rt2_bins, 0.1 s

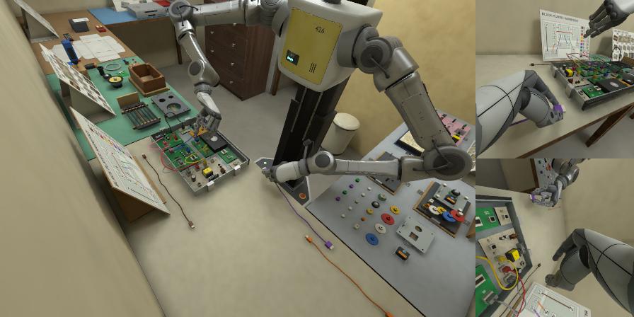R 573 -50 199, 65 18 -74, -26 97 0, 21, tips 14 25 134, 16 76 136, 7 47 80, -11 44 71. L 398 161 61, -4 -67 -74, -99 11 -5, 6, tips 16 -34 135, 17 -64 136, 7 -49 67, -11 -46 60. Base. Camera 896 491 760, -47 -48 -74, -77 63 7

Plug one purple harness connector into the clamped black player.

0 128 128 128 128 128 128 204 128 128 128 128 128 128 128 128 128 128 128 128 130 128 143 134 121 119 255 128 125 126 129 131 126 128 128 128 128 128 128 128 128 128
